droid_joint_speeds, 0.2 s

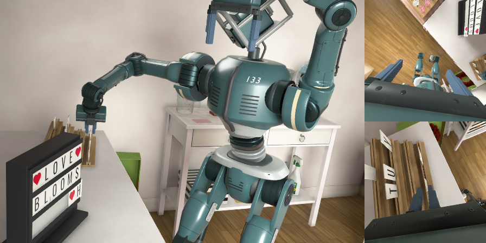R joints 100 99 -116 113 -114 101 -33, 237 -559 109, -33 -37 -87, -75 66 0, 15. L joints 160 13 -132 68 -24 106 -143, 399 121 556, 0 0 -100, 0 -100 0, 110. Torso joints 386. Base. Camera 1288 646 637, -78 -56 -28, -61 79 11

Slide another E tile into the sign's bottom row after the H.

[-0.15, -0.07, -0.14, -0.07, -0.05, -0.27, 0.11, 0.86, 0.00, 0.00, 0.00, 0.00, 0.00, 0.00, 0.00, 0.00, 0.000, 0.000, 0.000, 0.00]
